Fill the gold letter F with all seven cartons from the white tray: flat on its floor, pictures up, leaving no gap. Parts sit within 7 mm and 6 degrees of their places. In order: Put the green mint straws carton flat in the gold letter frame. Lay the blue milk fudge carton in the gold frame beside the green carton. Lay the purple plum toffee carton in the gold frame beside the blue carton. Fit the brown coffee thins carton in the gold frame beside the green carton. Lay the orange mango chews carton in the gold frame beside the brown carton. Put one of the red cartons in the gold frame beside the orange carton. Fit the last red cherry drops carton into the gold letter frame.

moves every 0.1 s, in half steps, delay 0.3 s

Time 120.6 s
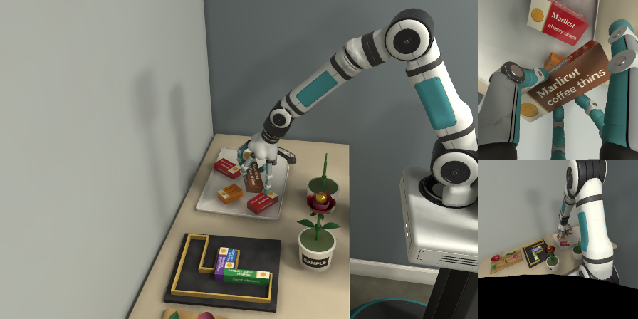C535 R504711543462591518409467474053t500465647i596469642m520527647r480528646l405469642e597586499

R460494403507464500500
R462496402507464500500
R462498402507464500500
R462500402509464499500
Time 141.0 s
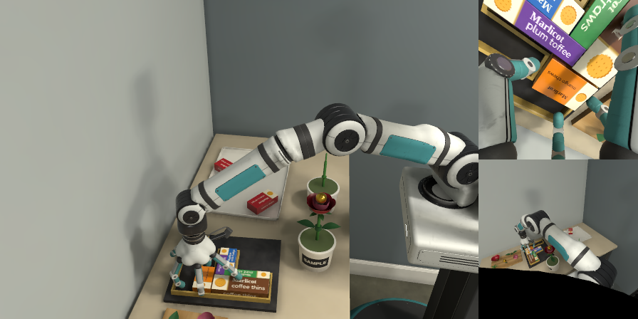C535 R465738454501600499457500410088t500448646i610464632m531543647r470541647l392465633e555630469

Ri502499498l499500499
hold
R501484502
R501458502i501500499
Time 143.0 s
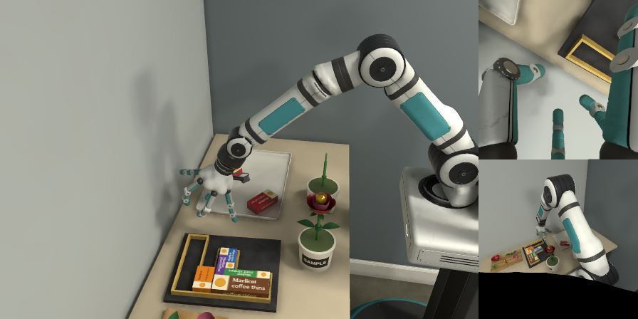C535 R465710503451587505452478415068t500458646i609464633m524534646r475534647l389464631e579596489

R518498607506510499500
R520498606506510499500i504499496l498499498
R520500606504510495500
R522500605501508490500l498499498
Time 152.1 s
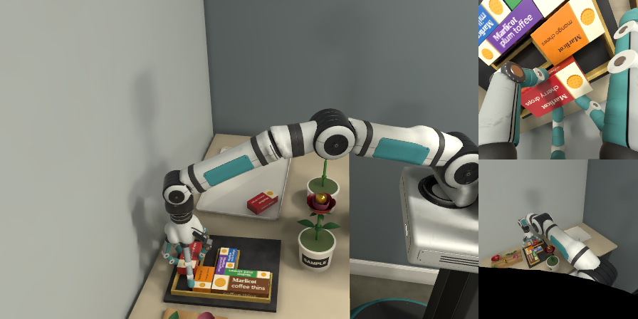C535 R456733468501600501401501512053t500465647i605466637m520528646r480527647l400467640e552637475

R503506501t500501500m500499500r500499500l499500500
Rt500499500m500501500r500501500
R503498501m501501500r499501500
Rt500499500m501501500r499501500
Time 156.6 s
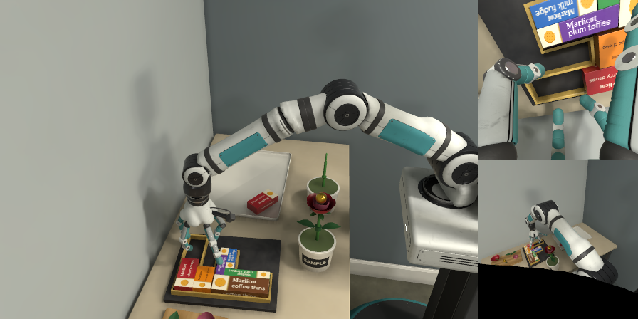C535 R465727481494600501403494478068t500458647i612464630m525534647r475534647l387463629e559620481

R526460533497518532500
R534462543496522530500
R542464552494524526500
R549470562493528520500
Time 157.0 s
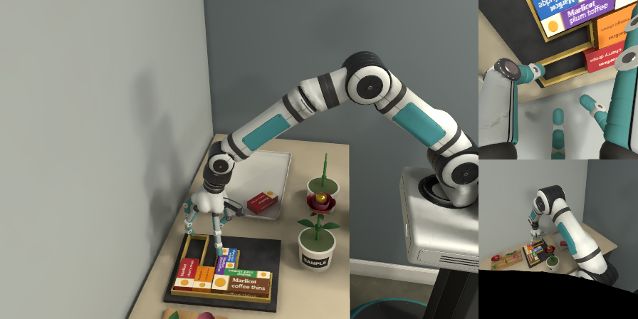C535 R468719486471596501405471488069t500457647i612464630m525535646r475534647l387463629e570604483

R554474570494532513500
R558480573492534507500
R561484573489534502500
R561490573489534502500
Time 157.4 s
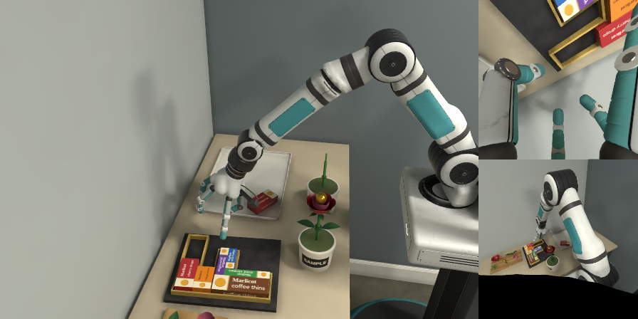C535 R476712498455589505411454509069t500457647i612464630m525535646r475534647l387463629e583593486

R561496573491536501500
R561500573491534496500
R559502570488532491500
R555506563488530484500
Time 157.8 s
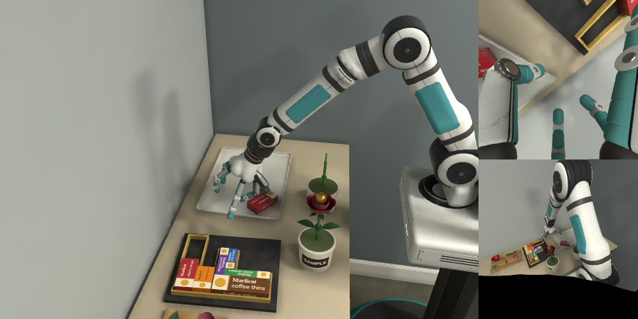C535 R489709514454588510418454534069t500457647i612464630m525535646r475534647l387463629e592587490

R549510557488526479500
R542512549488522475500
R539516544487520470500
R536520542487518470500
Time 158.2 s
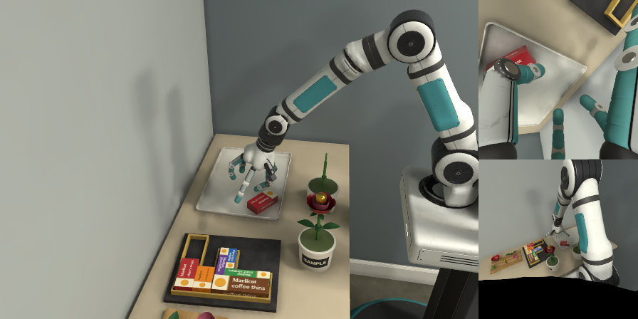C535 R501710528465593512426464557069t500457647i612464630m525535646r475534647l387463629e596585495

R533526537486518471500
R525530527487516473500
R516530516490512478500
R509520508495506487500
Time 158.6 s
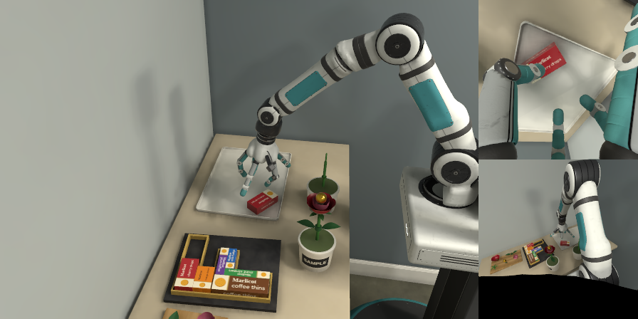C535 R509714536484598507429483568069t500457647i612464630m525535646r475534647l387463629e592588500

hold
hold
hold
hold
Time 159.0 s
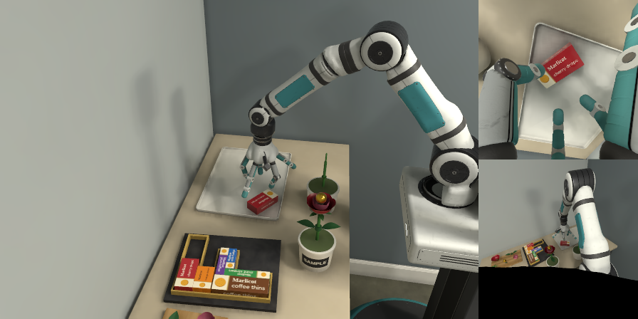C535 R513720541500600500434500575069t500457647i612464630m525535646r475534647l387463629e586594506

hold
R500498500
hold
hold
R502500499
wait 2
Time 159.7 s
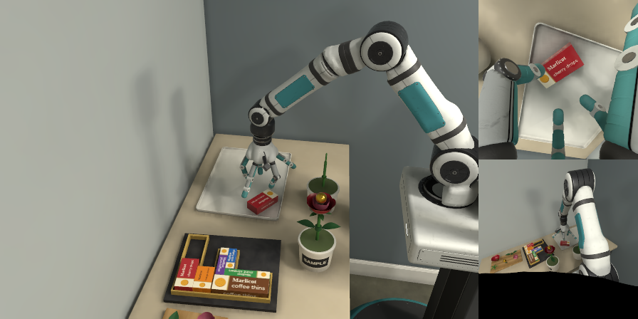C535 R513720540500600500434500575069t500457647i612464630m525535646r475534647l387463629e586595506

R503520501
R503544501
R502558499
R502558499
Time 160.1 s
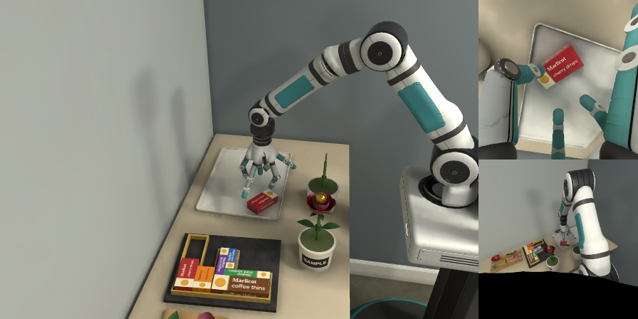C535 R513721540500600500434500575069t500457647i612464630m525535646r475534647l387463629e586595506

R502550499
R503540501
R503532501
R503524501
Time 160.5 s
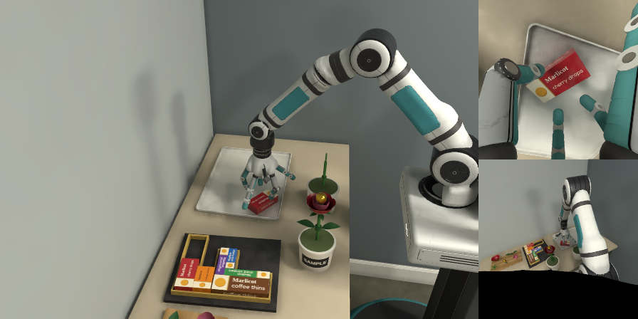C535 R513733540500600500434500575069t500457647i612464630m525535646r475534647l387463629e580600508

R502512499
R500502500
hold
Rt500503500m499499500r501498500
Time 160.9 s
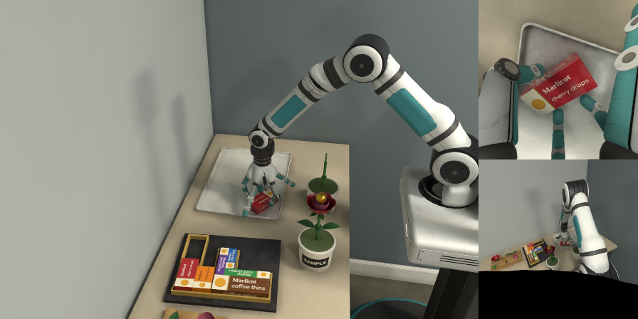C535 R513740540500600500434500575069t500457647i612464630m525535646r475534647l387463629e577604510

Rt500506500m497496500r503495500
Rt500509500m495493500r505492500
Rt500506500m494491500r504495500
Rt500506500m497496500r504495500
Rt500501499r501499499
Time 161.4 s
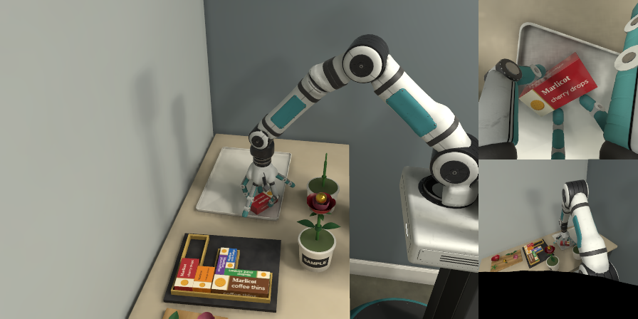C535 R513740540500600500434500575065t500460647i612464630m524534646r476533647l387463629e577604510

Rt500505498m499498499r502496498l502501502
Rt500507497i497501503m498496498r503495498l506502505
R503496501i495502505
R503480501t500506498i494502505l506502505
R503462501i495502504l506502505
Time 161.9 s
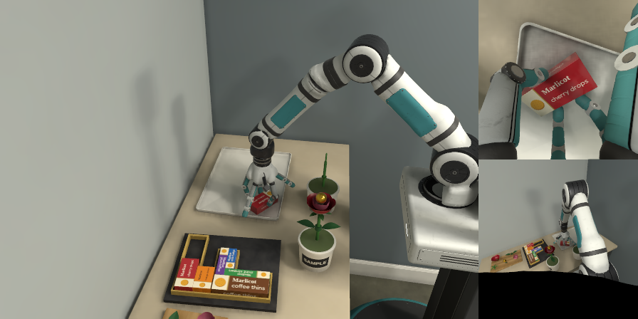C535 R513740540500600500434500575054t500465647i612464630m520528647r479529647l387463629e577604510

R502450499i496501503l506502505
R502450499i495501504l506502504
R500468500i495501504m499497499r502496498l505501503
R503488501
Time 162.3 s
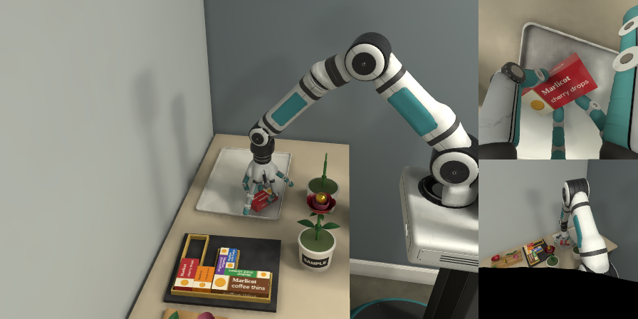C535 R513736540500600500434500575053t500465647i606466635m520528646r480528647l394466635e579602509

Ri501500499l503501502
hold
R500496500
R499480498502496508500i499500501r501495499
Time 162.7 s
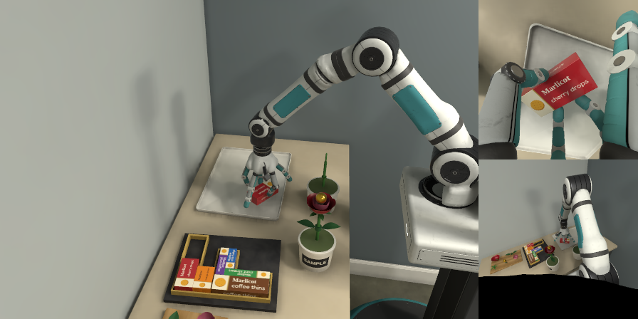C535 R513730540500600500434500575053t500465647i602467639m520528646r480528647l401467639e582599507

R497464495507494517500i497501502
R492450486511492524500
R480444477513488527500i500500499
R469448470514486531500i499500500m499496499
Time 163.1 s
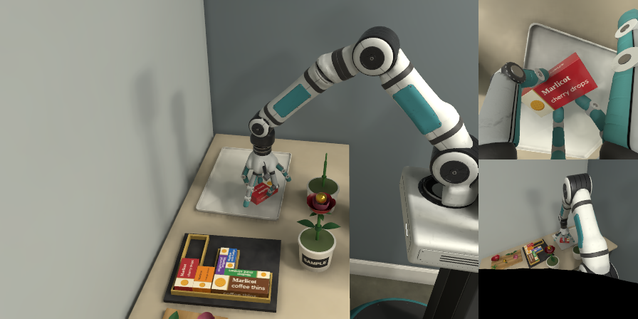C535 R512728540498600501433498574053t500465647i604466637m520528646r480528646l403468641e583597507

R461458460514486531500i498501501
R451466452513482530500
R441470442511480526500
R434474434508478518500
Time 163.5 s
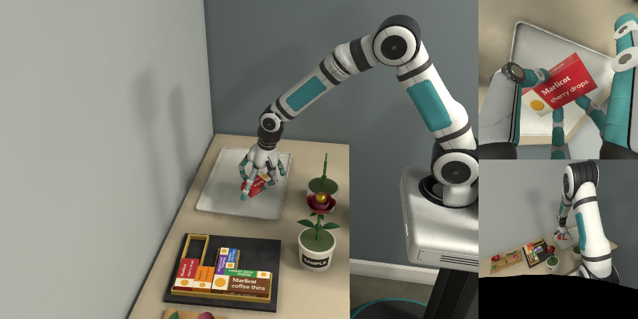C535 R507717536477597509430477568053t500465647i601467639m520528646r479528647l403468641e592589500

R430480427506476510500
R428488426506474506500
R427492425504474502500
R428498424502474499500
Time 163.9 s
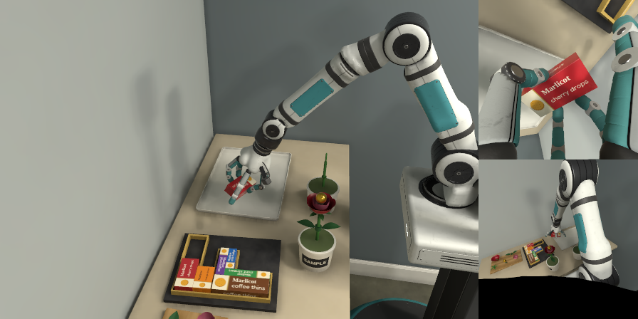C535 R494711523459590512427459555053t500465647i599468640m520528646r479528647l403468641e593587494

R430504423502474496500
R432512426502476487500
R437516430500478479500
R445524441498482473500
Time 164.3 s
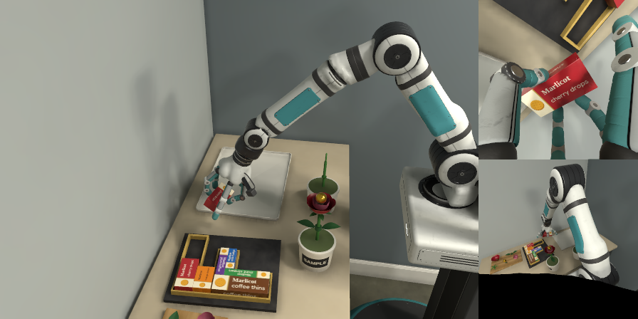C535 R478710506455589507419456538053t500465647i599468640m520528646r479528647l403468641e585591490

R456528452500484468500
R467536463499486466500
R477542472500488468500
R486544483499490470500
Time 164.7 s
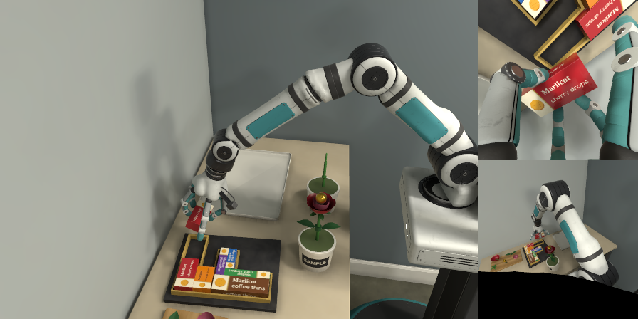C535 R464714491469595501408469524053t500465647i599468640m520528646r479528647l403468641e572603485

R493538492499492478500
R500522500500496488500
hold
hold
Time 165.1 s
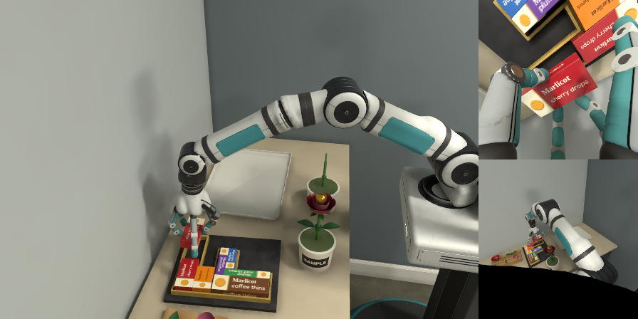C535 R458723484493600499401494514053t500465647i599468640m520528646r479528647l403468641e558622483

R503496501498500501500
hold
hold
hold
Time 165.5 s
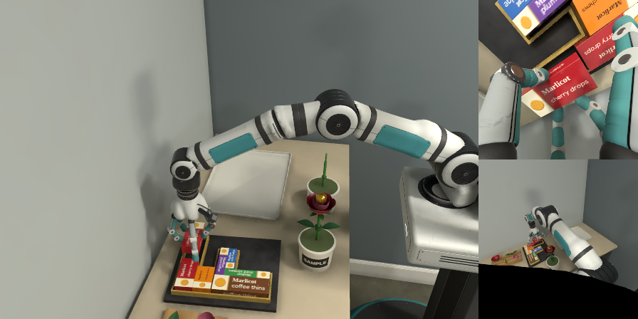C535 R458726484499600500401499513053t500465647i599468640m520528646r479528647l403468641e555628483

hold
hold
R504496502
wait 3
R504508502
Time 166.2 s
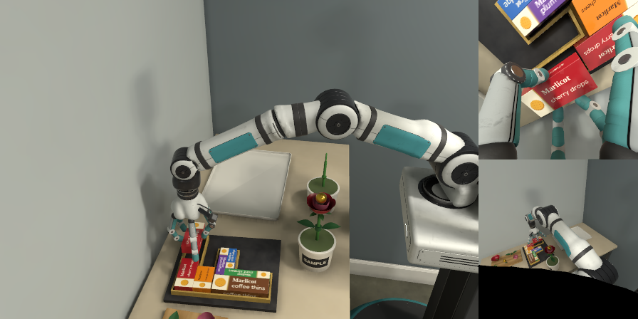C535 R458726484499600499401499513053t500465647i599468640m520528646r479528647l403468641e555628483

R504518502
R504520502
R503516501
R502516499
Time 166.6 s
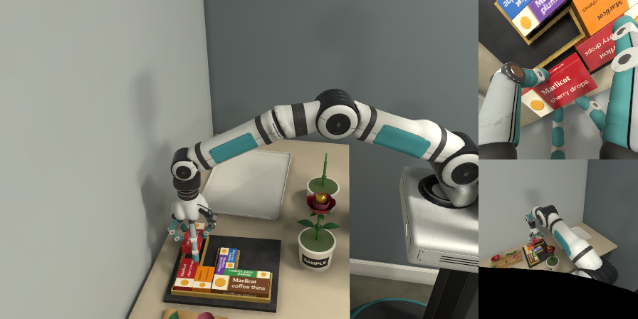C535 R459728484499600499401499513053t500465647i599468640m520528646r479528647l403468641e555628483

R502518496
R503520498
R503522501
R503520501
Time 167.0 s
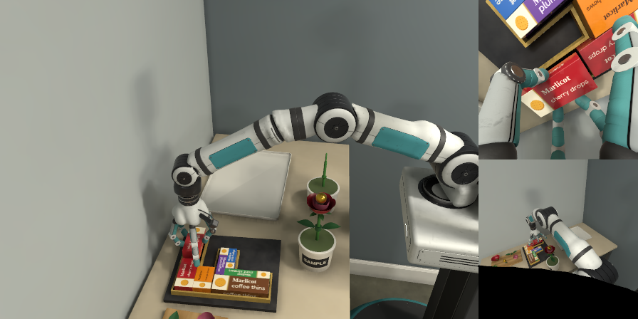C535 R459732484499600499401499513053t500465647i599468640m520528646r479528647l403468641e554630483

R501514502t500504499m500497499r501497499
R503506501t500501500m500499500r500499500
R503502501t500499500m500501500r500501500
R503502501r499501500
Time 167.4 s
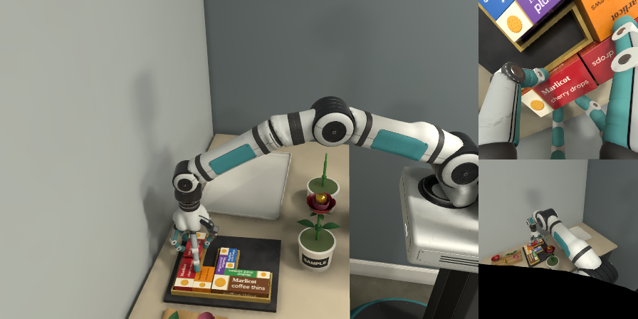C535 R459737484499600499401499513053t500465647i599468640m520528646r479528647l403468641e553633483

Rm501501500
Rt500499500m501501500r499501500
Rt500497500m502502500r498502500
Rt500496500m503503500r497503500
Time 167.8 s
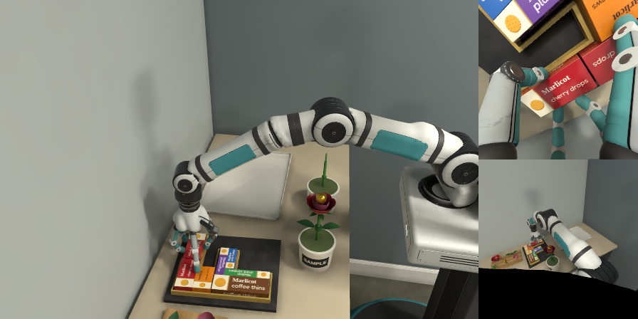C535 R459738484499600498401499513056t500464647i600468639m520529647r479529647l403468641e553633483

Rm502502500
hold
Ri498501501r500501500
hold
hold
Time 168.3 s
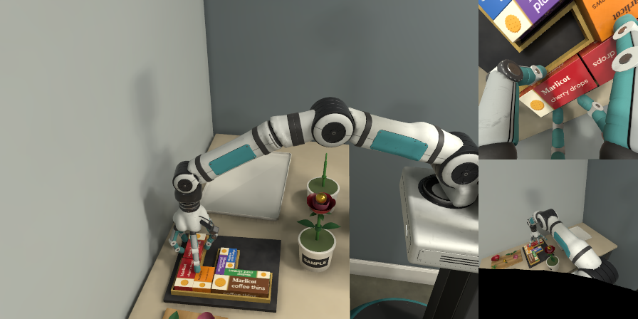C535 R459738484499600498401499513063t500460647i600468639m523532647r476532647l403468641e553633483

R503478501i498501502
R505452501503500501500t500499500i499500501m501501500r499501500l498499499
R512426500502500508500t500496500i507497495m503504500r497503500l492497494
R519414501503500517500t500492500i511496492m505507500r496506500l489496492
R524418502502500527500t500490500i511496492m507509500r494508500l489496491
R528432500502500531500t500491500i508497493r495508500l492498493
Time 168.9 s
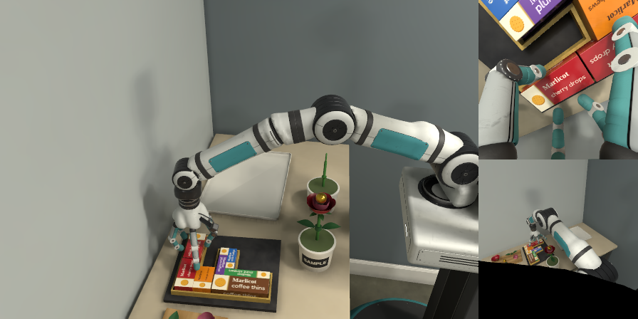C535 R459733484499600499401499513064t500459647i598468640m523532647r476533647l402468641e554630483

R535440501500500532500m504505500l495499496
R539442500500500532500i502500498l497499497
R549440502500500532500i504499496r499501500
R560440500502500531500i504499496l499500499
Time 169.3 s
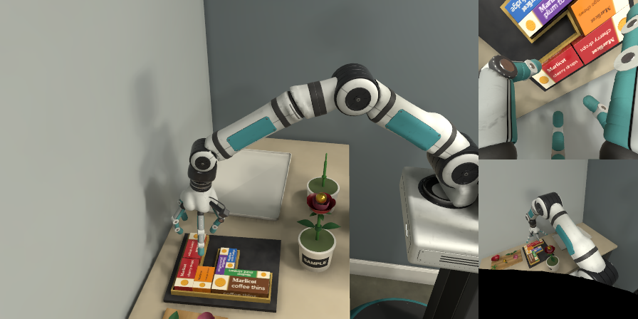C535 R463717484481598500403481512084t500450647i611464631m529540647r471540647l391464632e566609482

R570444501502500524500
R575450498500500516500l499500500
R564464500500500507500
R547476501499500503500
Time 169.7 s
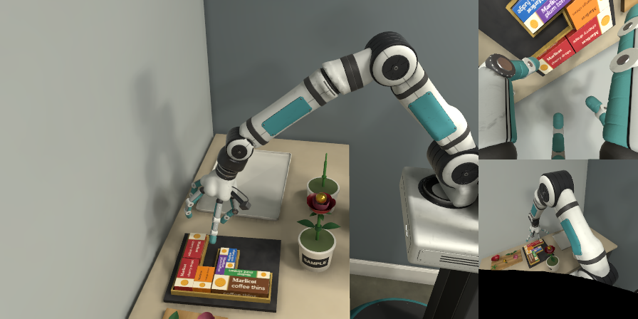C535 R472704483457590501410457512089t500447647i609465632m531543647r469543647l388464629e585591482

R524490502
R508496502
hold
hold
